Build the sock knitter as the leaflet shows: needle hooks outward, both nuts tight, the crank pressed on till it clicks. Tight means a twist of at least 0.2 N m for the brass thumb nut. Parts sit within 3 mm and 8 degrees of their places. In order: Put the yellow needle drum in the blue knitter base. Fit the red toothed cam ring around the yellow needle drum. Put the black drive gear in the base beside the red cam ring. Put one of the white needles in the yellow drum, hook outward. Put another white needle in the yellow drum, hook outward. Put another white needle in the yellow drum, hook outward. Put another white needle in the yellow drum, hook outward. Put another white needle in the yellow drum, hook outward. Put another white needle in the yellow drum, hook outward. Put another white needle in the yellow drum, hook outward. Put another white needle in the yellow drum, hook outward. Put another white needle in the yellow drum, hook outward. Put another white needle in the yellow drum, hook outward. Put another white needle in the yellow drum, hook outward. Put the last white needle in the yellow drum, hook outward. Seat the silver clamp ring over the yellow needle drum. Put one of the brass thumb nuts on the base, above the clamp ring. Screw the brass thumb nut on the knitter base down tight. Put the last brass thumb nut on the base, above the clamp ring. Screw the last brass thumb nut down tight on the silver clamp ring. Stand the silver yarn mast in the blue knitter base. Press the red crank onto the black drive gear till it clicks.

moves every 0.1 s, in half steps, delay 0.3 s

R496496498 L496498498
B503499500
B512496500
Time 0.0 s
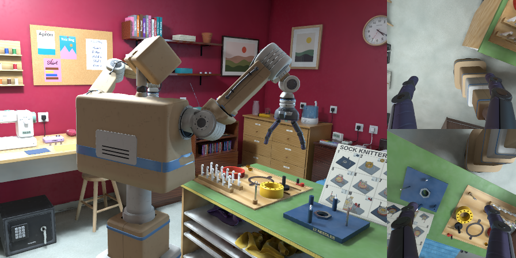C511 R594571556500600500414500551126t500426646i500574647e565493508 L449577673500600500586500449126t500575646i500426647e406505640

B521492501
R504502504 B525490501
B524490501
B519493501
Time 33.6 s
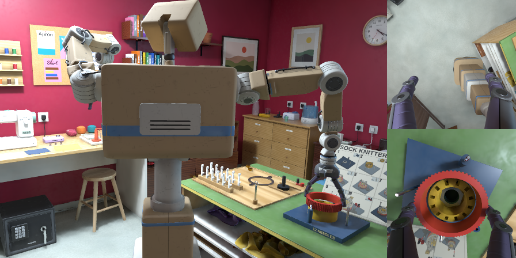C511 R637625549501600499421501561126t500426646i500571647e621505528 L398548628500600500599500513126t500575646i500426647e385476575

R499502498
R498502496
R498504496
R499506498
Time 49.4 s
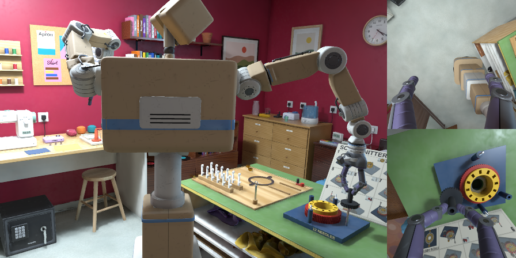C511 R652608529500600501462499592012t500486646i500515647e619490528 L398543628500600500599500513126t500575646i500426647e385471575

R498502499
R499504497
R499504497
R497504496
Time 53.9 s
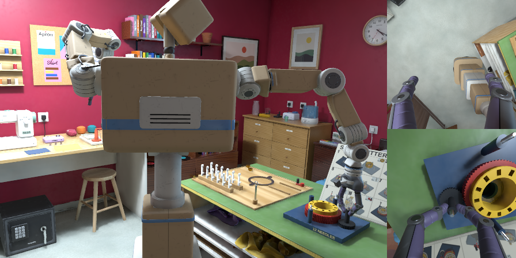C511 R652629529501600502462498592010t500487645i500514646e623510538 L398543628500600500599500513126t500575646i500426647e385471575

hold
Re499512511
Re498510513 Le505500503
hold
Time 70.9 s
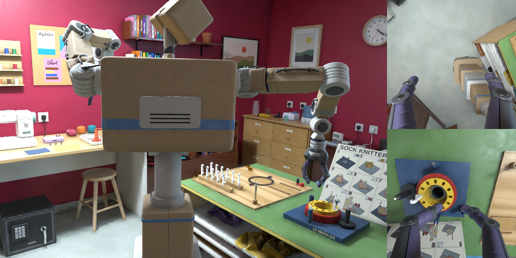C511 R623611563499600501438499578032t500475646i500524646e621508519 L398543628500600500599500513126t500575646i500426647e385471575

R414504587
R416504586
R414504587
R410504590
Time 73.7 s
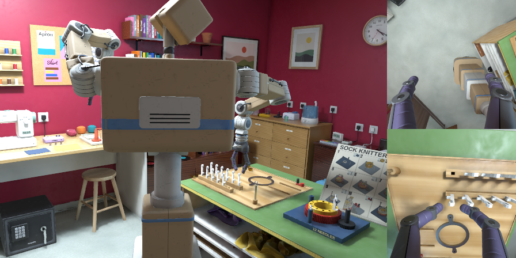C511 R562622628500600500439499579031t500477646i500524647e595524595 L398543628500600500599500513126t500575646i500426647e385471575

R500514496t500505500i500494500
Rt500506500i500494500
Rt500505500i500494500
Rt500506500i500494500
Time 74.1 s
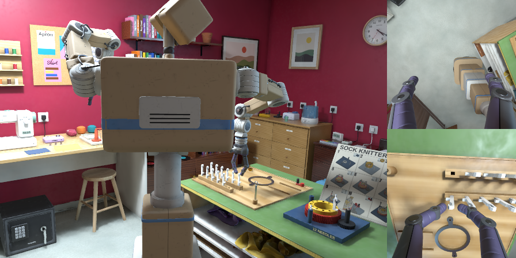C511 R562627628500600499439501579017t500484646i500518647e593527595 L398543628500600500599500513126t500575646i500426647e385471575

Rt500504498i500493497
Rt500508495i500486493
R499478497t500512493i500479489
R500450496t500513494
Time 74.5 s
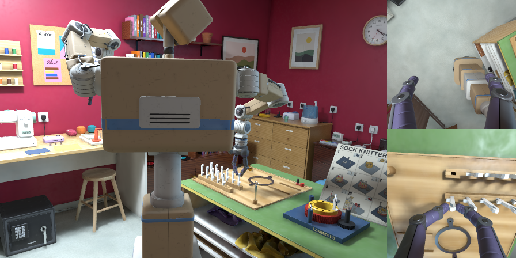C511 R562627628500600499439500579010t500488647i500514648e593527595 L398543628500600500599500513126t500575646i500426647e385471575

R520438476500496500500i500481491
R551444449500490500500e557462456
R573460426500486500500
R583476415498484499500
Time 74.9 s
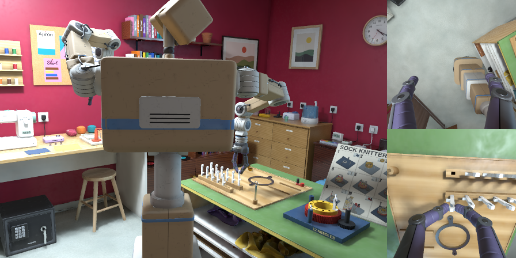C511 R563620627500600500439500579007t500488646i500512646e597522593 L398543628500600500599500513126t500575646i500426647e385471575

R589484412498484499500
R589486412498484499500
R590486410498484499500
R587484411500484500500
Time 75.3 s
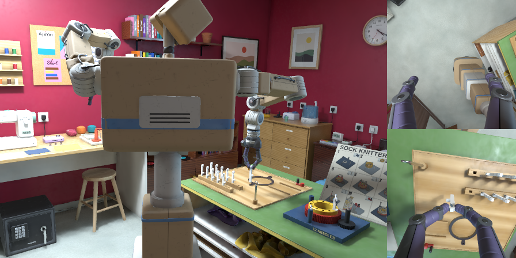C511 R579613611500600500431500572007t500488646i500512646e613517574 L398543628500600500599500513126t500575646i500426647e385471575

R587484411500484500500
R585486410498484499500
R588486409498484499500e505492392
R588484414500484500500e497494396
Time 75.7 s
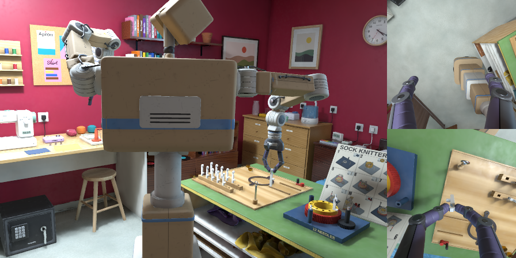C511 R599610592500600500422500563007t500488646i500512646e622514548 L398543628500600500599500513126t500575646i500426647e385471575

R590484410500484500500e488488405
R587486411498484499500e486486422
R588486409498484499500
R587484411498484499500
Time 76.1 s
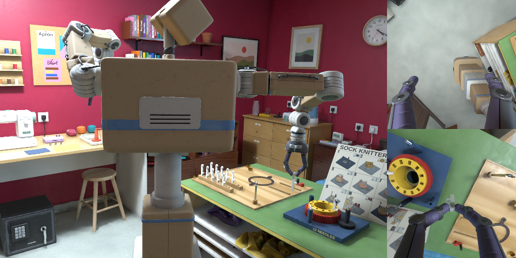C511 R619608573499600500415499553007t500488646i500512646e622511524 L398543628500600500599500512126t500575646i500426647e385471575

R582492417501484498500
R573504426501486498500
R549518448499490497500
R523532475
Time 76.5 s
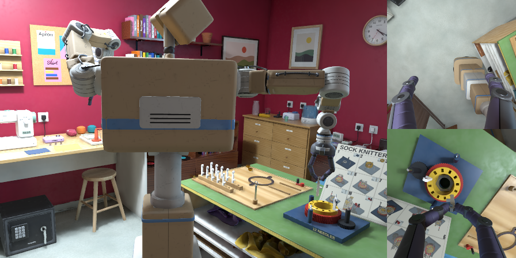C511 R639605554499600499410499543007t500488646i500512646e618507512 L398543628500600500599500513126t500575646i500426647e385471575

R505526494
R499510497
hold
hold
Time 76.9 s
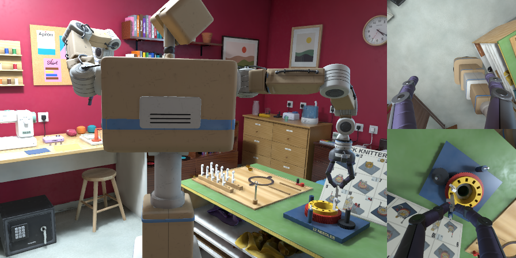C511 R648611545499600499407500538007t500488646i500512646e619508513 L398543628500600500599500513126t500575646i500426647e385471575

hold
hold
hold
R497498501
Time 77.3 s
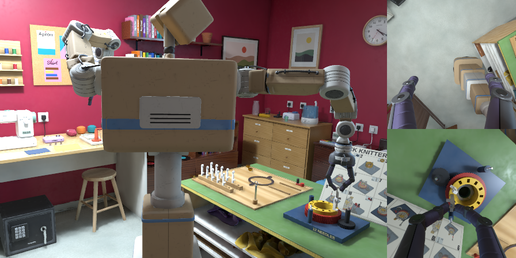C511 R648611545500600499407500538007t500488646i500512646e619508513 L398543628500600500599500513126t500575646i500426647e385471575

hold
hold
hold
R499498497502498501500
hold
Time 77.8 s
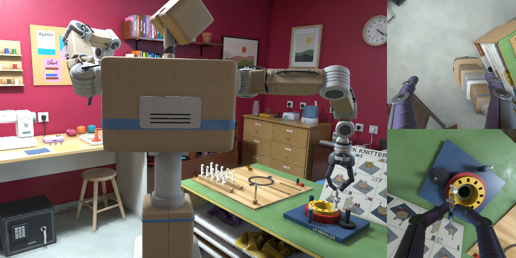C511 R648611545500600499407500538007t500488646i500512646e619509513 L398543628500600500599500513126t500575646i500426647e385471575

R497498496
R497500496
hold
R498502499
R498504499
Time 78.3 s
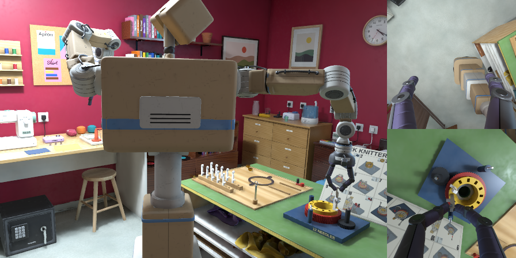C511 R648612545499600500407499537007t500488646i500512646e619509513 L398543628500600500599500513126t500575646i500426647e385471575

R499504497
R499504497
R497506496
R497508496
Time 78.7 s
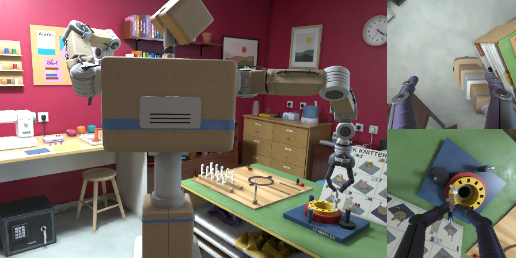C511 R648613545499600500407499537007t500488646i500512646e619509513 L398543628500600500599500513126t500575646i500426647e385471575

R499508497e503510504
R498506499e501512503
R496506498
R499508497
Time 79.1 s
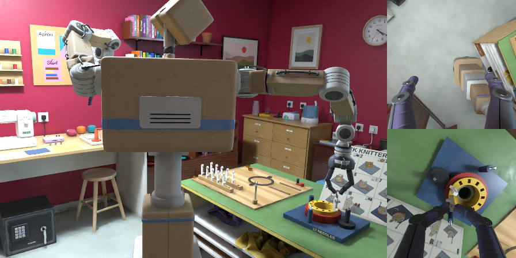C511 R648615545499600500407499537007t500488646i500512646e619511514 L398543628500600500599500513126t500575646i500426647e385471575

R499508497
R498506499
R496506498
R497508496
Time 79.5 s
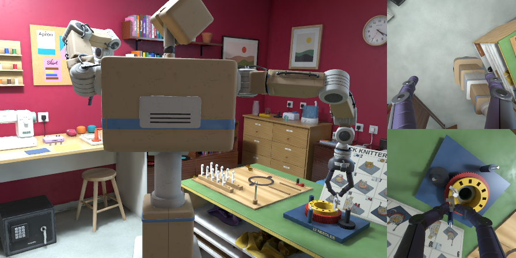C511 R648617545499600500407499537007t500488646i500512646e619512514 L398543628500600500599500513126t500575646i500426647e385471575

R498508499
R498506499t500513494i500482492
R499504497
hold
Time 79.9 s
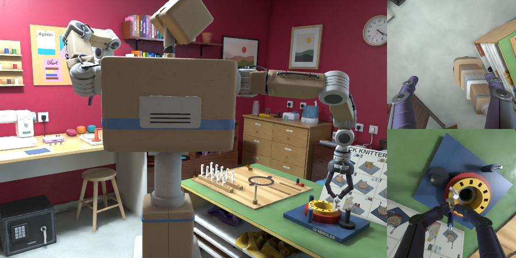C511 R648620545499600500407499537007t500488646i500512646e620514515 L398543628500600500599500513126t500575646i500426647e385471575

R499496497
hold
hold
R496498498
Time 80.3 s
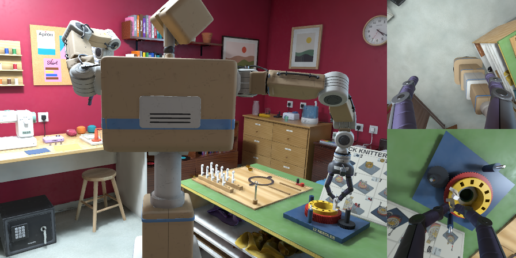C511 R648621545499600500407499537007t500489645i500513646e620514516 L398543628500600500599500513126t500575646i500426647e385471575

hold
hold
Rt500512495i500484493
Rt500505498i500492497
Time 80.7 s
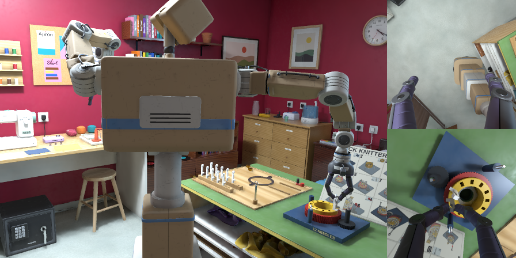C511 R648621545499600500407500537007t500489645i500513646e620514516 L398543628500600500599500513126t500575646i500426647e385471575

Rt500499500i500501500
Rt500497500i500502500
Rt500496500i500504500
Rt500489500i500511500
Rt500489500
Rt500492500i500507500
hold
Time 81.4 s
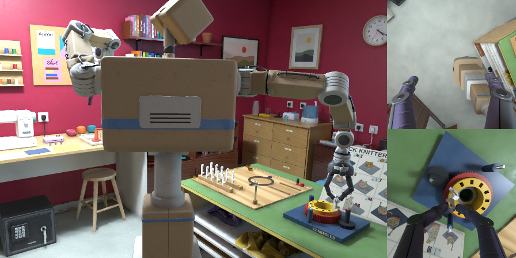C511 R648621545499600500407499537017t500483646i500517646e620514516 L398543628500600500599500513126t500575646i500426647e385471575

hold
R499496497
R499476497
R496450498
R473444516500504500500
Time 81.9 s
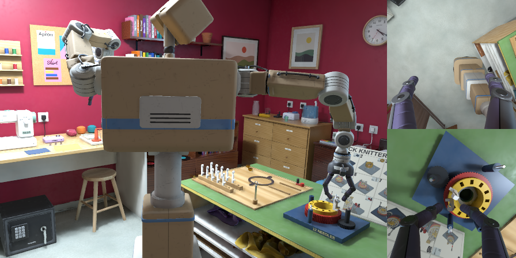C511 R648621545499600500407499537032t500475646i500524647e620514516 L398543628500600500599500513126t500575646i500426647e385471575

R442454543500508500500
R419474563500512500500
R406494570499514502500
R399502576501514503500e513522542
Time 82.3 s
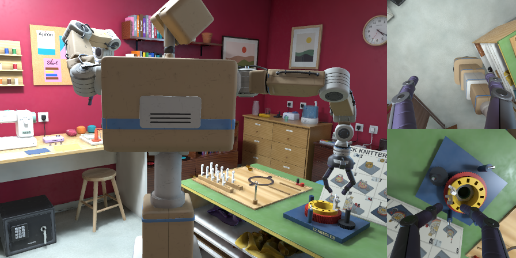C511 R645613546500600500408500538032t500475646i500524647e619510513 L398543628500600500599500513126t500575646i500426647e385471575

R400504574502514501500e517520557
R401504572502514501500e515518574
R401504572499514502500
R400504574499514502500
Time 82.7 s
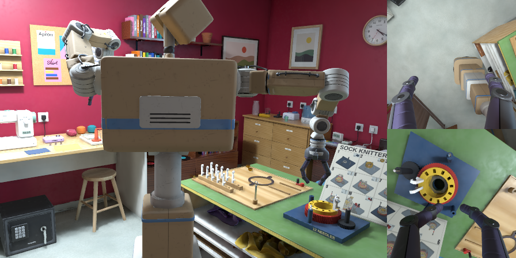C511 R626611562500600500412500547032t500475646i500524647e620511517 L398543628500600500599500513126t500575646i500426647e385471575

R399504576502514501500
R400502574502516501500
R398502573502516501500
R401504572502514501500
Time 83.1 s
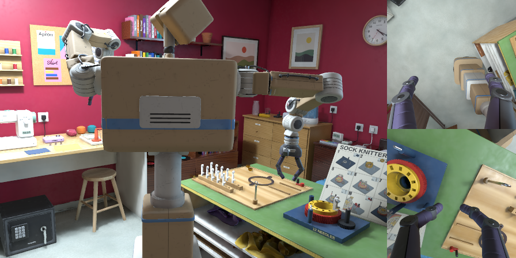C511 R602613580500600499418500557032t500475646i500524647e623514544 L398543628500600500599500513126t500575646i500426647e385471575

R400504574499516502500
R400504574499516502500e432504623
R401502572502514501500e423504609
R401502572502514501500e415504599
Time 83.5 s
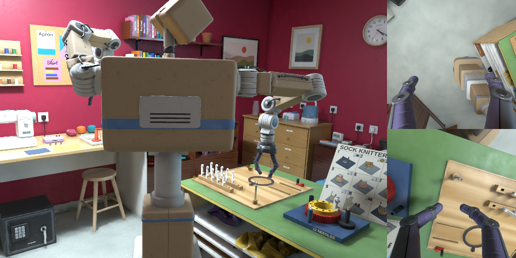C511 R581614597500600500425500566032t500475646i500524647e614516573 L398543628500600500599500513126t500575646i500426647e385471575

R401504572502514501500
R405504570502514501500
R416508559500512500500
R440518542500508500500
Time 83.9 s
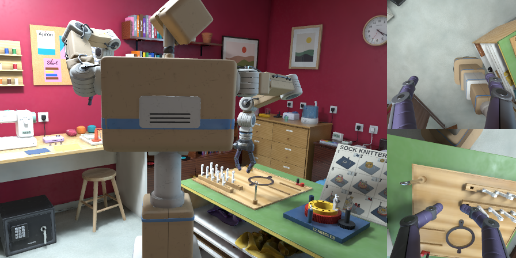C511 R559616614500600500433500574032t500475646i500524647e596517594 L398543628500600500599500513126t500575646i500426647e385471575

R467526522502504501500
R488520507
R497506501
hold
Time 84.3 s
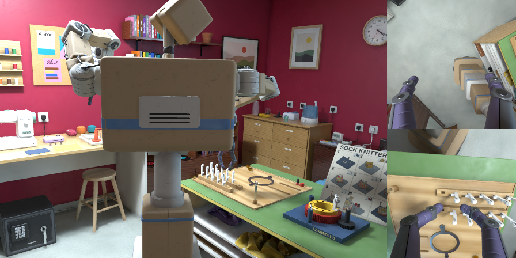C511 R544619625500600499438501579032t500475646i500524647e583520602 L397543628500600500599500512126t500575646i500426647e385471575

hold
hold
hold
R502498496
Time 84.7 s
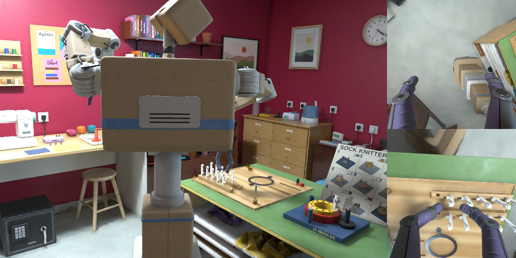C511 R543622626500600500439500579032t500475646i500524647e581522603 L398543628500600500599500513126t500575646i500426647e384470575

hold
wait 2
R501506498t500504500i500495500
R503516499
R501520498t500504500i500495500
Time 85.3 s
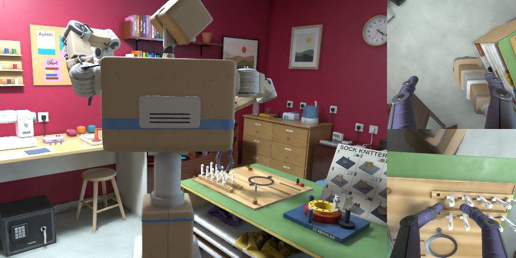C511 R543622626500600500439500579032t500475646i500524647e582522603 L397543628500600500599500513126t500575646i500426647e384471575

R499520497t500504500i500495500
R501512498t500504500i500495500
Rt500504500i500495500
Rt500504500i500495500
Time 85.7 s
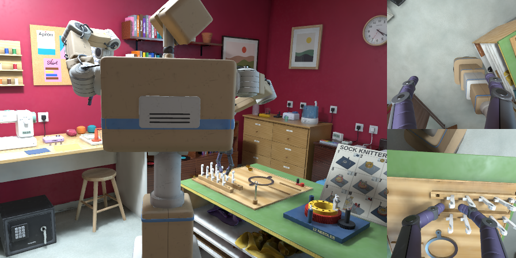C511 R543626626500600500439500579023t500479646i500519647e581525603 L397543628500600500599500513126t500575646i500426647e384471575

Rt500504500i500495500
Rt500504500i500495500
R499492497t500504500i500495500
R499470497t500504498i500493497
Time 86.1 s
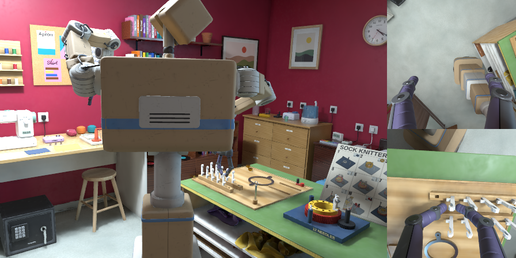C511 R543627626500600500439500579014t500484646i500514647e581525603 L397543628500600500599500513126t500575646i500426647e384471575

R505446494t500508496i500486493
R529436476501492498500t500512494i500480490
R557442456501484498500i500482491e561456469
R582460440498478499500t500513495
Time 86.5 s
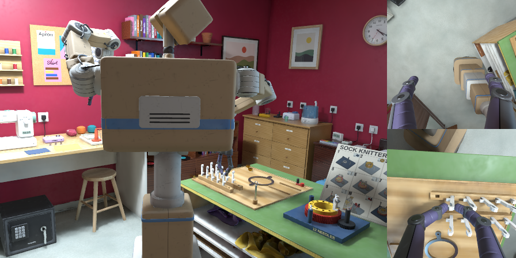C511 R543623626500600500439500579009t500486646i500512647e583522602 L397543628500600500599500513126t500575646i500426647e384471575

R595480430498472499500
R600488426498470499500
R600490426498472499500
R597490427498472499500
